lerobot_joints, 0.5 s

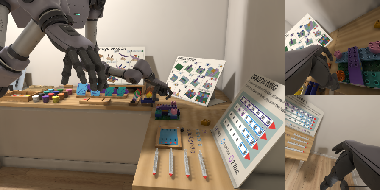R joints 7 24 133 21 -101 16, 450 -330 308, 0 0 -100, 100 0 0, 96, tips 15 -12 123, 26 105 124, 5 106 125, -16 106 122, -40 102 103. L joints -22 11 107 -28 -65 66, 333 411 64, 3 7 -100, -60 -80 -7, 24, tips 15 -19 109, 23 -73 109, 5 -43 74, -11 -40 66, -27 -37 59. Torso joints 633. Base. Camera 838 -745 414, -46 85 -25, 88 48 -1
{"right_j1.pos": 7.5, "right_j2.pos": 23.7, "right_j3.pos": 133.4, "right_j4.pos": 20.7, "right_j5.pos": -100.7, "right_j6.pos": 16.2, "right_grip.pos": 100, "right_thumb_x.pos": 15.0, "right_thumb_y.pos": -12.1, "right_thumb_z.pos": 123.1, "right_index_x.pos": 25.9, "right_index_y.pos": 105.5, "right_index_z.pos": 124.4, "right_middle_x.pos": 5.0, "right_middle_y.pos": 106.4, "right_middle_z.pos": 125.3, "right_ring_x.pos": -16.1, "right_ring_y.pos": 106.2, "right_ring_z.pos": 121.7, "right_little_x.pos": -39.7, "right_little_y.pos": 102.0, "right_little_z.pos": 103.2, "left_j1.pos": -22.1, "left_j2.pos": 10.6, "left_j3.pos": 107.2, "left_j4.pos": -27.8, "left_j5.pos": -64.8, "left_j6.pos": 66.1, "left_grip.pos": 25, "left_thumb_x.pos": 15.3, "left_thumb_y.pos": -19.5, "left_thumb_z.pos": 108.6, "left_index_x.pos": 23.3, "left_index_y.pos": -73.3, "left_index_z.pos": 109.4, "left_middle_x.pos": 5.0, "left_middle_y.pos": -43.2, "left_middle_z.pos": 73.7, "left_ring_x.pos": -11.3, "left_ring_y.pos": -40.3, "left_ring_z.pos": 65.5, "left_little_x.pos": -27.0, "left_little_y.pos": -37.3, "left_little_z.pos": 59.4, "t1.pos": 632.9, "forward.pos": 0.0, "left.pos": 0.0, "turn_left.pos": 0.0}

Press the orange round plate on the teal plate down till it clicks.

{"right_j1.pos": 7.5, "right_j2.pos": 23.7, "right_j3.pos": 133.4, "right_j4.pos": 20.7, "right_j5.pos": -100.7, "right_j6.pos": 16.2, "right_grip.pos": 100, "right_thumb_x.pos": 15.0, "right_thumb_y.pos": -12.0, "right_thumb_z.pos": 123.1, "right_index_x.pos": 25.9, "right_index_y.pos": 105.4, "right_index_z.pos": 124.4, "right_middle_x.pos": 5.0, "right_middle_y.pos": 106.3, "right_middle_z.pos": 125.3, "right_ring_x.pos": -16.1, "right_ring_y.pos": 106.2, "right_ring_z.pos": 121.8, "right_little_x.pos": -39.7, "right_little_y.pos": 102.0, "right_little_z.pos": 103.2, "left_j1.pos": -19.1, "left_j2.pos": 7.6, "left_j3.pos": 99.6, "left_j4.pos": -36.9, "left_j5.pos": -65.1, "left_j6.pos": 77.4, "left_grip.pos": 25, "left_thumb_x.pos": 15.4, "left_thumb_y.pos": -19.5, "left_thumb_z.pos": 108.6, "left_index_x.pos": 23.9, "left_index_y.pos": -73.2, "left_index_z.pos": 109.5, "left_middle_x.pos": 5.0, "left_middle_y.pos": -43.2, "left_middle_z.pos": 73.8, "left_ring_x.pos": -11.6, "left_ring_y.pos": -40.6, "left_ring_z.pos": 64.9, "left_little_x.pos": -27.2, "left_little_y.pos": -37.2, "left_little_z.pos": 59.5, "t1.pos": 633.0, "forward.pos": 0.1, "left.pos": 0.1, "turn_left.pos": 0.0}
